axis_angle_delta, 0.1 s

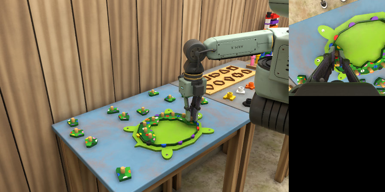R 556 -79 47, 0 0 -100, 28 96 0, 10. Base. Camera 28 551 497, 72 -56 -41, -63 -78 -3

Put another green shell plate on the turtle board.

position: 0.0 0.0 -0.6; rotation: 0.56 -0.44 -0.70 0.1; gripper: 0.7
base: 0.0 0.0 0.0
